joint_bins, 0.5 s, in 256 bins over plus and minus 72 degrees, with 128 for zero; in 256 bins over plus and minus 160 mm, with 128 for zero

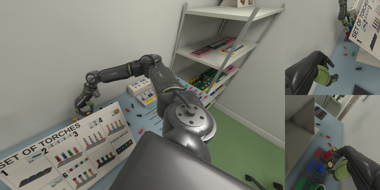R joints 85 53 -99 86 -68 47 142, 528 -222 125, -4 0 -100, 49 87 -2, 21, tips 15 28 124, 24 66 126, 6 63 124, -10 41 60, -21 40 54. L joints 97 49 -97 84 113 -56 -31, 557 194 231, 0 0 -100, -50 87 0, 13, tips 15 -27 124, 15 -66 125, 7 -44 74, -10 -40 66, -21 -39 60. Torso joints 470. Base. Head -59 44. Camera 67 -71 623, 37 -62 -70, -86 -51 0

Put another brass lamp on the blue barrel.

128 128 128 128 128 128 128 64 127 122 129 129 133 129 128 130 128 128 128 128 128 127 129 128 128 128 128 128 128 128 33 128 128 128 128 128 128 128 128 128 128 128 128 128 128 128 128 128 128 128 128 128
